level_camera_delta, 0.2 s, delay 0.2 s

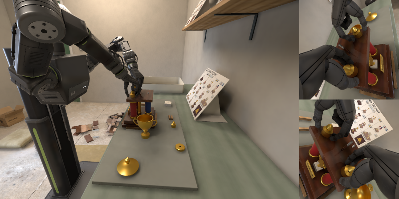R -93 245 681, -2 100 -2, 91 2 42, 32, tips 12 17 105, 20 61 105, 5 61 105, -9 34 52, -18 32 48. L -84 246 793, -1 100 2, -57 -2 82, 32, tips 13 -17 104, 20 -61 106, 5 -61 105, -8 -33 54, -18 -33 49. Base. Camera 440, 0 37 93, 100 0 0

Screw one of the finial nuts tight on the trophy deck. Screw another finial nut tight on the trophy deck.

R502500499502388499501t500500500i500500500m500500500r500500503l500500501 L501498499498388498500t500500500m500500500r500500501l500500500 B500500500
